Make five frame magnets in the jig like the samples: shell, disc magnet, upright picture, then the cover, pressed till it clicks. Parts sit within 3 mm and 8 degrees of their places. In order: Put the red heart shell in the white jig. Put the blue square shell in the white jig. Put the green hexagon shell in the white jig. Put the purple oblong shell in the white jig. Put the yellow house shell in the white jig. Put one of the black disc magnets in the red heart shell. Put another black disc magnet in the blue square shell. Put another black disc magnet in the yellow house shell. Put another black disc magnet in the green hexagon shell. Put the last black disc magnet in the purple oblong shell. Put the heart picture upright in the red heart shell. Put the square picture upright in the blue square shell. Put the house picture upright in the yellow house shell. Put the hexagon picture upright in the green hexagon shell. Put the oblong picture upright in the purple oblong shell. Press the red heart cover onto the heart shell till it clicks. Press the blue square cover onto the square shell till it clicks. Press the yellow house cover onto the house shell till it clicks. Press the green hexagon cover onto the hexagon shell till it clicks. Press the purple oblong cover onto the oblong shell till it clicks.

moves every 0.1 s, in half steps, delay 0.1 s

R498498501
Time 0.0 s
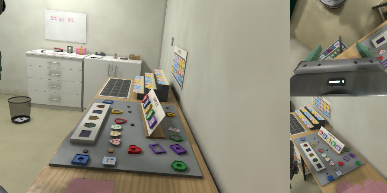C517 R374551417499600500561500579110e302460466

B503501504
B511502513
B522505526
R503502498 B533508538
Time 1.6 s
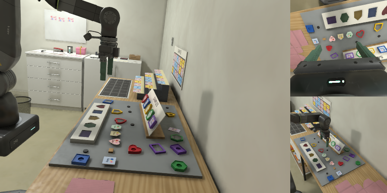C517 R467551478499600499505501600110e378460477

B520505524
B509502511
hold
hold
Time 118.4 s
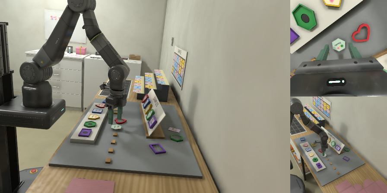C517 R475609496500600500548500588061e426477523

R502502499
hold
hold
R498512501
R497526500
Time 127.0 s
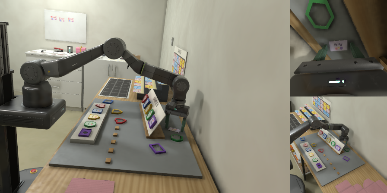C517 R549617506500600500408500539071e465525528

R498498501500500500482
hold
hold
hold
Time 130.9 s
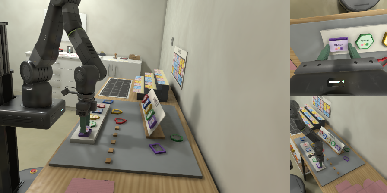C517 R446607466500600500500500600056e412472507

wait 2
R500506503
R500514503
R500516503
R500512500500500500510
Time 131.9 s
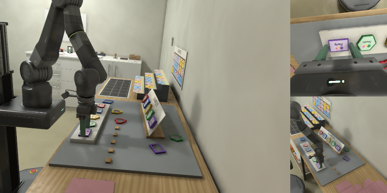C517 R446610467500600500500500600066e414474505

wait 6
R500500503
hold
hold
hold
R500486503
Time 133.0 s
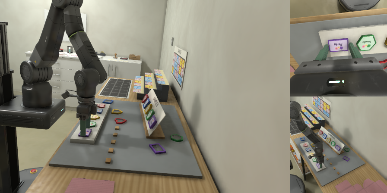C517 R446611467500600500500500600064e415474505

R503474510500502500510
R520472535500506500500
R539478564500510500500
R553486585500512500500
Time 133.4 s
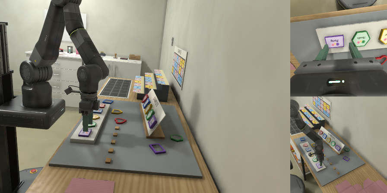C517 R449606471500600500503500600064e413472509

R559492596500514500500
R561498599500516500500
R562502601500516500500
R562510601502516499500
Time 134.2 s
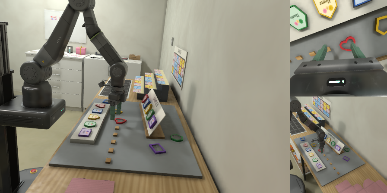C517 R475609511499600500525500597074e423474530

R516516528
R506508511
hold
hold
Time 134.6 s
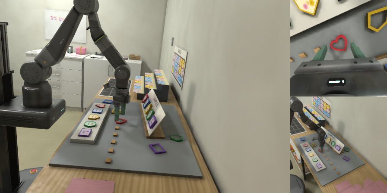C517 R478612517500600500527500596074e428477534

hold
hold
hold
R499498498
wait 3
R497514500
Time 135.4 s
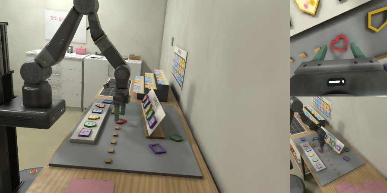C517 R478611516500600500527500596074e428477534

R497528500
R498526501
R500516500
hold
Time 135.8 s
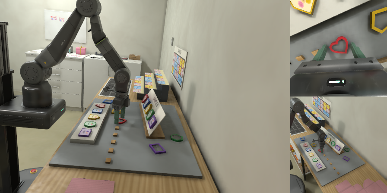C517 R478616516500600500527500596074e431479534

hold
hold
R498498501499502498474
hold
R498500501500500500500
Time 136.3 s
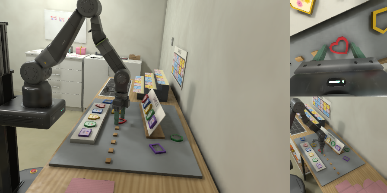C517 R478617516500600500527500596074e432480534

hold
hold
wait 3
R497486500500496500500
R495474504500490500500
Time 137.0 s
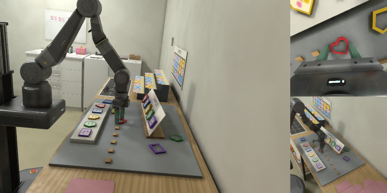C517 R478617516500600500527500596059e432480534

R487472515500470500500
R478478527500446500500
R471480535500428500500
R468480540500420500500
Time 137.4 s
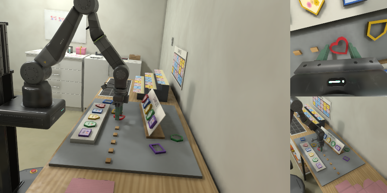C517 R476612519500600500505500600059e427476536

R466482541500416500500
R466484541500416500500
R466486541500416500500
R466488541500416500500
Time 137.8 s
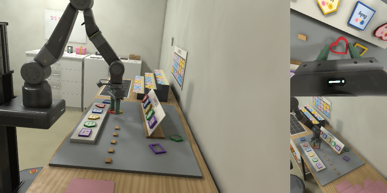C517 R469608528500600500447500585059e420472540

R466490541500414500500
R466490541500414500500
R466492541500416500500
R468494540500416500500
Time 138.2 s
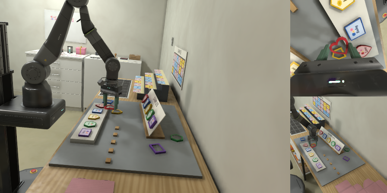C517 R462606537500600500407500537059e414469545

R468496540500414500500
R468498540500414500500
R466498541501416502500
R468500540501418502500
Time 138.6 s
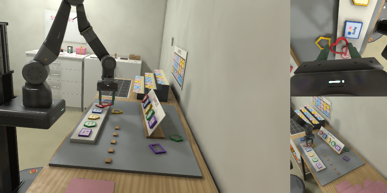C517 R455605545500600499403500475059e409467549

R471502535500424500500
R475504529502436499500
R481506522502454499500
R490506513500472500500
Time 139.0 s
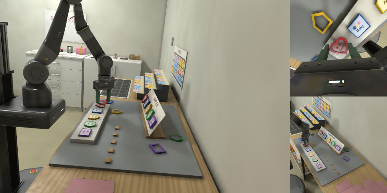C517 R449606553500600500431500427059e405466552

R494504505
hold
R499500498500500500500
hold
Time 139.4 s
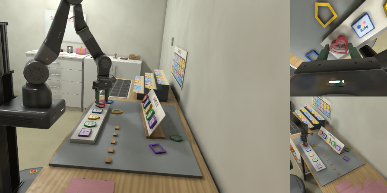C517 R448607555500600500441500419059e405466554

R500502500
R499510498
R499518498
R499518498
R499514498
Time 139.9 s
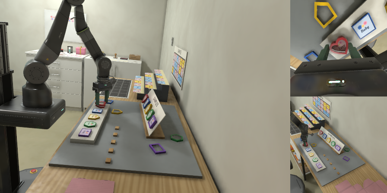C517 R448609555500600500441500419059e407467555

R499512498
R499510498
R499512498
R499516498
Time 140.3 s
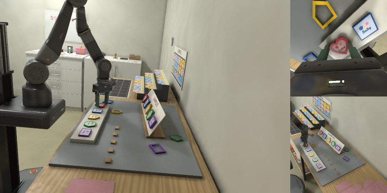C517 R448611555500600500441500419059e410468556

hold
hold
R498508501
R498500501500500500510
hold
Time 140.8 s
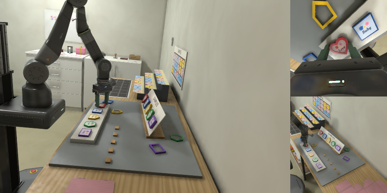C517 R448611555500600499441499419059e410469556

R499500498
hold
hold
hold
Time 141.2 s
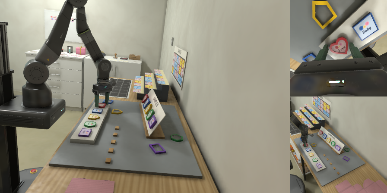C517 R448611555500600500441500419069e410469556

hold
R498498501
hold
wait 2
R499486498
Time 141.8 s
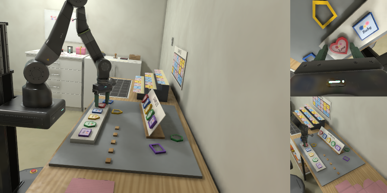C517 R448611555500600499441499419069e409469556

R499474506502496499500
R504472538502486499500
R508480572500472500500
R511494603500460500500
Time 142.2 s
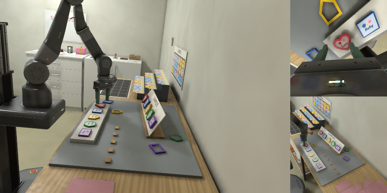C517 R449607560500600500447500415069e405467555

R512506614500456500500
R511516607500460500500
R509522591501466502500
R506522561501476502500
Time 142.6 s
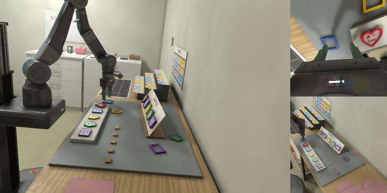C517 R451609583500600499475499403069e406470567

R503516533502486499500
R501508512
hold
hold
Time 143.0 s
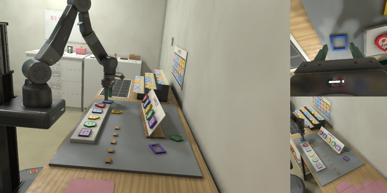C517 R452612590500600500484500401069e408473573

hold
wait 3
R499498496
hold
hold
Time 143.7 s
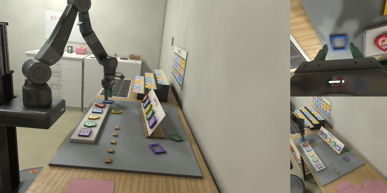C517 R452612589500600500483500401069e408473573

hold
R499514498
R499528498
R499526498
R500516500
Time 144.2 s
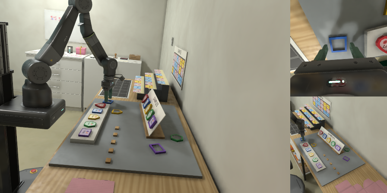C517 R452615589500600500483500401069e410475575

hold
hold
hold
R499498498500498500475
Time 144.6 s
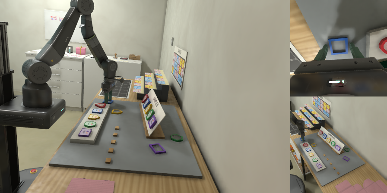C517 R452617589500600500483500401069e412476576

hold
hold
hold
hold
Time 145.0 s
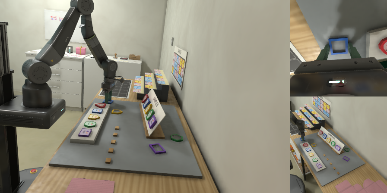C517 R452617589500600500484500401055e412476576

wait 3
R499486496500502500500
R497472487500508500500
R494464459500528500500
R492462428500550500500
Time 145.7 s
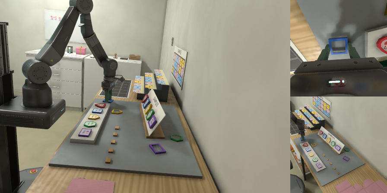C517 R452614589500600500482500402054e410474574

R490464404500566500500
R487468391500574500500
R486478387500578500500
R488488386500580500500
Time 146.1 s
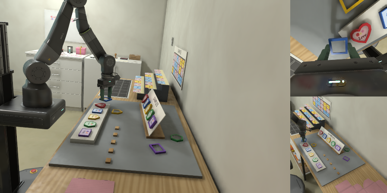C517 R450607570500600500441500419054e405468561

R488494386498580501500
R488498389498578501500
R489502397498570501500
R492504413497560500500
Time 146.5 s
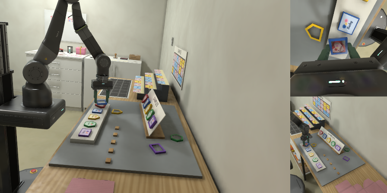C517 R448605546500600501406500466054e404465549

R494508439497542500500
R496510465499524498500
R499508486500510500500
hold
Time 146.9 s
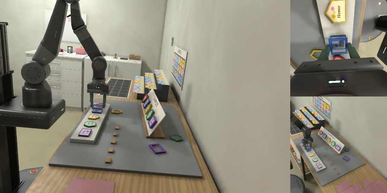C517 R446607533500600500400500498054e406465542

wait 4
R498500501
hold
hold
hold
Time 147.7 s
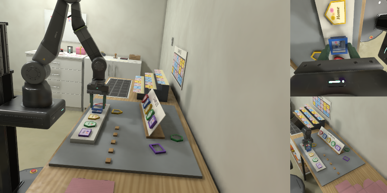C517 R446607532500600500400500499054e407466542

R498510501
R498518501
R500520500
R500514500
R499512498
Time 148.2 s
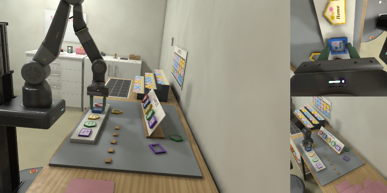C517 R446610533500600500400500499054e410467543

R499510498
R499514498
R497516500
R500516500
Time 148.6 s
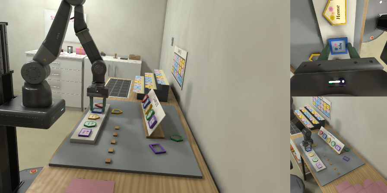C517 R446611532500600500400500499054e412468543

hold
hold
R500508500
R500502500500502500510
R498500501
